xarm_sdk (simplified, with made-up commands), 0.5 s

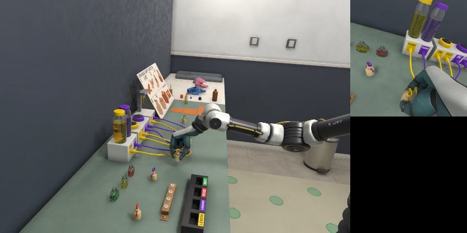R 546 -534 49, 17 29 -94, 86 -51 0, 8, tips 16 30 124, 15 61 126, 6 45 63, -11 43 56, -22 42 51. Base. Camera 672 343 573, -11 -92 -37, -99 10 5
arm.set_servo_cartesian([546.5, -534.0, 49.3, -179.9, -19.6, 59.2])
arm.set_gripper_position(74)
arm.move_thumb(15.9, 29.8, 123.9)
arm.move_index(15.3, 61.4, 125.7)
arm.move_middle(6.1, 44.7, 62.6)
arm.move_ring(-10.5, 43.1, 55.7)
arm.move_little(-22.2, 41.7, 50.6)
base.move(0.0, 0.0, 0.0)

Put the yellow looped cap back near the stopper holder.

arm.set_servo_cartesian([547.1, -534.3, 22.9, -179.9, -19.6, 59.1])
arm.set_gripper_position(0)
arm.move_thumb(16.5, 36.8, 121.9)
arm.move_index(16.3, 53.4, 123.2)
arm.move_middle(6.0, 44.8, 62.6)
arm.move_ring(-10.7, 43.3, 55.6)
arm.move_little(-21.8, 41.7, 50.5)
base.move(-0.2, 0.0, 0.0)
